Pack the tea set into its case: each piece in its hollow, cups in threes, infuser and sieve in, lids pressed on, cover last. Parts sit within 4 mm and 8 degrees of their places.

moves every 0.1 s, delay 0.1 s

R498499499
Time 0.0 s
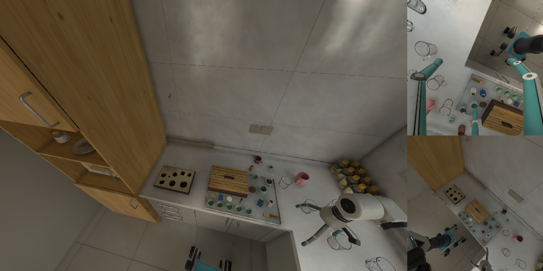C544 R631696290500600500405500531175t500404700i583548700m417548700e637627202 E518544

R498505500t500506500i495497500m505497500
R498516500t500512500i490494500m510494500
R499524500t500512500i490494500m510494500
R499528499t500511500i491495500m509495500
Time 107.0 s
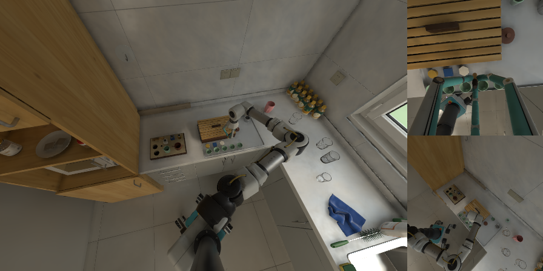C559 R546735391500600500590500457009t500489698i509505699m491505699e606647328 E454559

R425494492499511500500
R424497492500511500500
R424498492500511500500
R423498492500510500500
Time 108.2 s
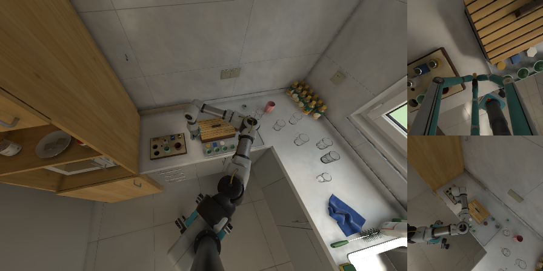C559 R475733384500600500570500429008t500489698i509505699m491505699e558664362 E454559

R424499491500510500500
R424499491501510500500
R424499491501510500500
R424499491501511500500
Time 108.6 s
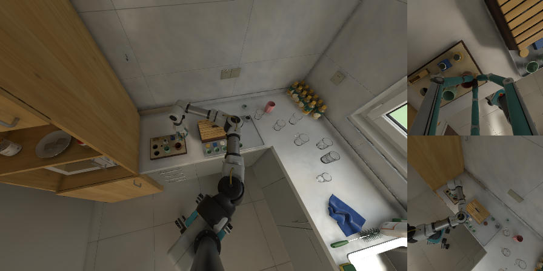C560 R452733382500600499562499421008t500489698i509505699m491505699e535667366 E454559

R424500492501511501500
R425505492501511501500
R427511492501510501500
R436522493501510500500
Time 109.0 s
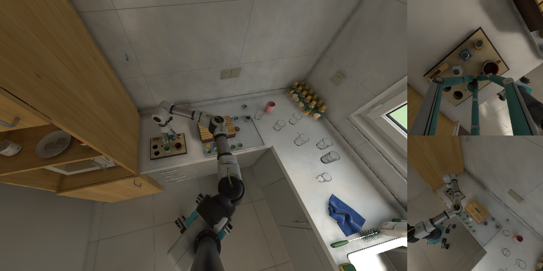C559 R428734380500600499552499415009t500489698i509505699m491505699e512668365 E454559

R448531493501509500500
R467534495
R482531497
R493520498
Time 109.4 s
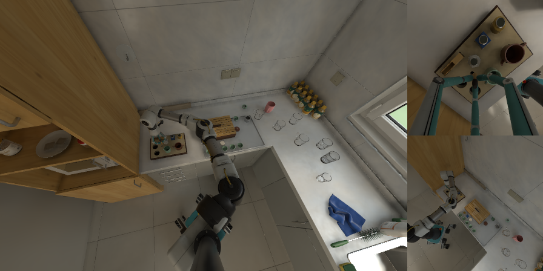C559 R413744379501600499544499410009t500489698i509505699m491505699e499672361 E454559

hold
hold
R500500498
hold
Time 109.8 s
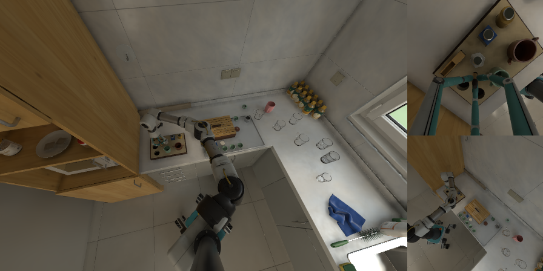C559 R412748379500600500544500410009t500489698i509505699m491505699e499674360 E454559

hold
hold
hold
R501498498
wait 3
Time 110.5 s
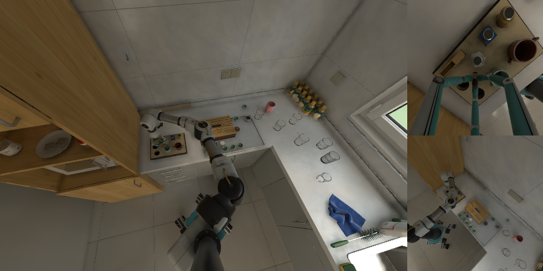C559 R412748379500600500544500410009t500489698i509505699m491505699e499674360 E454559

R500501498
R500503498499501500500
R500504498
R500505498
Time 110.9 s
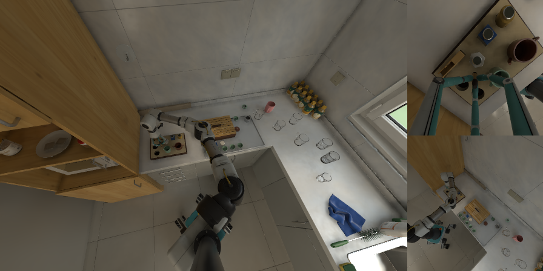C559 R412749379500600499543499410009t500489698i509505699m491505699e499674360 E454559

R500509498
R500514498
R501515498
R501513499
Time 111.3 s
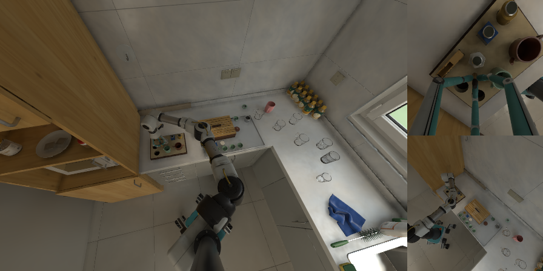C559 R412753378500600499543499410009t500489698i509505699m491505699e499676360 E454559

R500508499
hold
hold
hold
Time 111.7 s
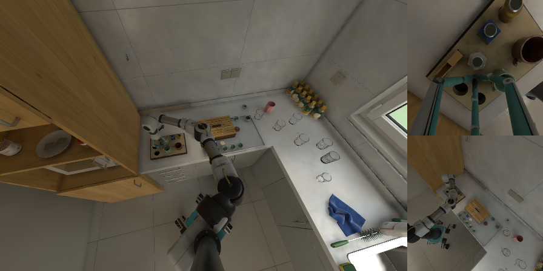C559 R412755379500600499543499410008t500489698i509505699m491505699e499677359 E454559

hold
Rt500506498i492495497m508494497
Rt500501500i500500501m500500501
Rt500499500i501500500m499500500
Rt500498500i501501500m499501500
Rt500498500i501501499m499501499
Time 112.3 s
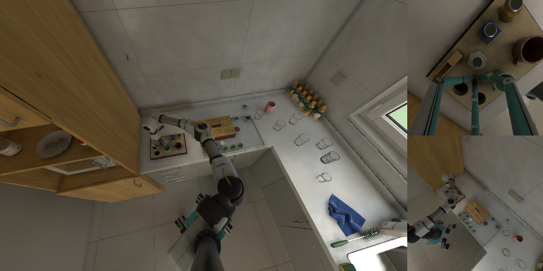C559 R411755379500600499543499410012t500487699i511506699m489506700e499677359 E454559

Rt500498500i502501500m498501500
Rt500495500i505503500m495503500
hold
Rt500497501m496502500
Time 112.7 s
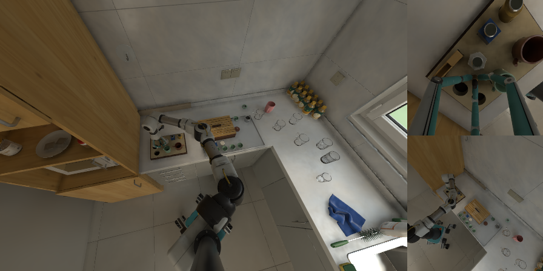C559 R412755379500600499543499410021t500483699i514508699m486508699e499677359 E454559

hold
R501492498i501501500
R500480498
R500469498
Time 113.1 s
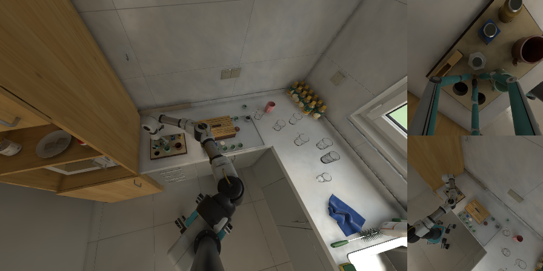C559 R412753378500600499543499410026t500481700i517510699m483510699e499676360 E454559

R500465499
R500470499
R500481499
hold
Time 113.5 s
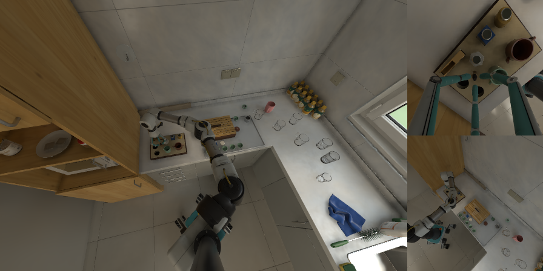C559 R412744379500600499543499410026t500481700i517510699m483510699e499672361 E454559

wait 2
R500498498
hold
R506495498t500494500i505503500m495503500
R516490498t500489500i510505500m490505500
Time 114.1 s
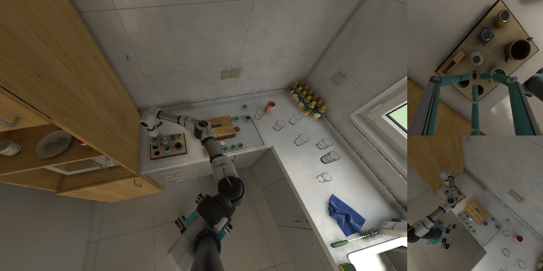C559 R412743378500600499543499410026t500481700i517510699m483510699e499672361 E454559

R532488499t500484500i513508500m487508500
R550490499i510506500m490506500
R563494499t500494500
R570497499
